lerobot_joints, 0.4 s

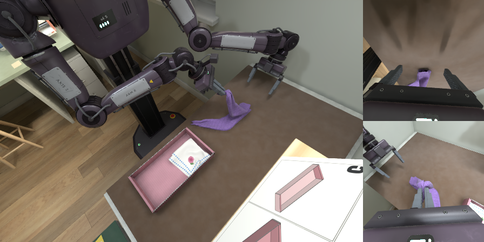R joints 22 6 -70 101 7 -68 32, 421 183 204, 54 39 -74, 59 -81 0, 6. L joints 29 5 46 61 19 -107 29, 474 414 82, -2 -50 -86, 100 -3 0, 109. Torso joints 825. Base. Camera 696 -196 736, -46 28 -84, 68 72 -14
{"right_j1.pos": 22.3, "right_j2.pos": 5.8, "right_j3.pos": -70.4, "right_j4.pos": 100.7, "right_j5.pos": 7.2, "right_j6.pos": -68.4, "right_j7.pos": 32.0, "right_grip.pos": 5, "left_j1.pos": 28.5, "left_j2.pos": 5.3, "left_j3.pos": 45.9, "left_j4.pos": 60.8, "left_j5.pos": 18.6, "left_j6.pos": -106.6, "left_j7.pos": 28.7, "left_grip.pos": 99, "t1.pos": 825.0, "forward.pos": 0.0, "left.pos": 0.0, "turn_left.pos": 0.0}

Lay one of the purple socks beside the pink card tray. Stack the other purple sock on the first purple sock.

{"right_j1.pos": 16.6, "right_j2.pos": 7.5, "right_j3.pos": -64.7, "right_j4.pos": 102.4, "right_j5.pos": 1.7, "right_j6.pos": -70.6, "right_j7.pos": 30.1, "right_grip.pos": 6, "left_j1.pos": 28.6, "left_j2.pos": 5.3, "left_j3.pos": 45.9, "left_j4.pos": 60.8, "left_j5.pos": 18.6, "left_j6.pos": -106.6, "left_j7.pos": 28.7, "left_grip.pos": 99, "t1.pos": 825.0, "forward.pos": 0.0, "left.pos": 0.1, "turn_left.pos": 0.0}
